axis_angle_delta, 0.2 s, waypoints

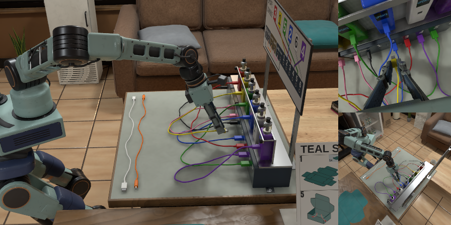R 551 -372 860, 36 -21 -91, -51 -86 0, 16. Base. Camera -139 -1312 1623, 40 75 -52, 87 -49 -3

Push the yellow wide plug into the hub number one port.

position: 3.1 0.4 -1.5; rotation: -0.20 -0.18 0.96 2.2; gripper: 0.0
